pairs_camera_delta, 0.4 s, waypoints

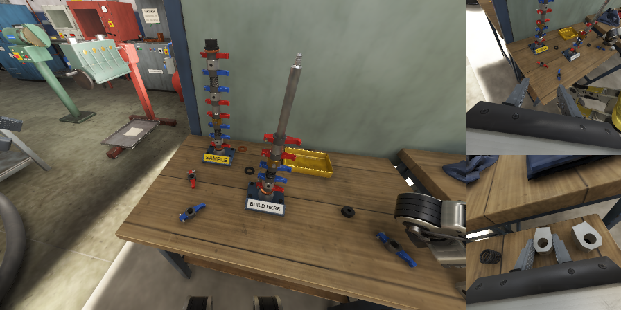R 529 236 377, 75 59 31, -21 65 -73, 35. L -372 -36 253, 63 19 75, 57 55 -61, 56. Base. Head 0 42. Camera 445, 0 -75 -66

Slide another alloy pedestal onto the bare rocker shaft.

R: position x=-4 y=-23 z=-10 rotation rx=+0.0 ry=-0.1 rz=+0.0 grip=-10 | base forward=+0 left=+0 turn_left=+0.0 | head pan=+0.0 tilt=-0.1
